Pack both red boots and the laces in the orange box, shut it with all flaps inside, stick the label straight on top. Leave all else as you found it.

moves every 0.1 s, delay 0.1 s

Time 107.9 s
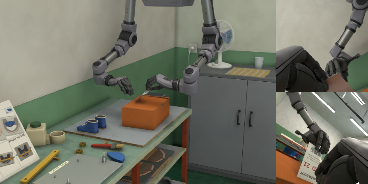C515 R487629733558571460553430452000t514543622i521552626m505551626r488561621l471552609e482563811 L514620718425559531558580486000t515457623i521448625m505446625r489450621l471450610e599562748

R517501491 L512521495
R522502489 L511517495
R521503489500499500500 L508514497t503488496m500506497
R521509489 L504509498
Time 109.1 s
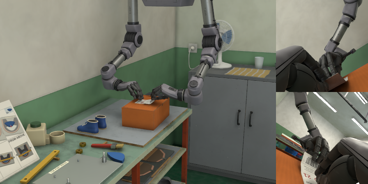C515 R501634726559571460553429453000t514543622i521552626m505551626r488561621l471552609e490564802 L520631716425559531558580486000t515458624i521447625m505446625r489450621l471450610e597563739

Rt499499501i499493498m500495498l501496500 L498496500r500499500l500499500
Ri499491497 L503499498t500501500i500499500m500499500r500498500l500498500
Rt500498501 L508502496t500501500m500499500r500498500
L511502495t500503500i500497500m500497500r500496500l499496500
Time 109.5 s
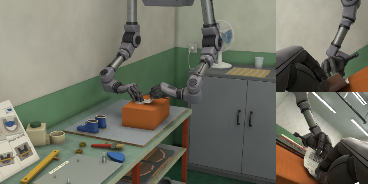C515 R500637726560569460552428454000t515550620i521556627m505555627r488561621l471550609e488564800 L518630716426559531558580486000t515459624i521446626m505444625r489450621l471449610e598563740

Rt500498501 L513500494t500508500i501493500m500494500r499492500l498492500
Ri499490497 L516498493t500511499i501490500m500491500r499489501l498489500
L517498493t500510499m500494500r499491501
Rt501497503m500489495 Lt500508498r499494501l499494500
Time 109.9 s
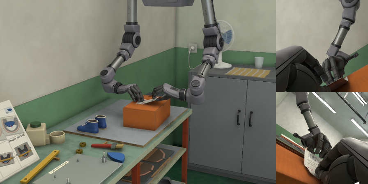C515 R501638725560569459552428454000t515552620i521557627m505559629r488561621l472548609e488565799 L522630714425559531558581486014t515468625i522440625m505438625r488441621l469441610e600562738

L509499497l499496500
Lt500499500
Lt500496501r500499500
hold
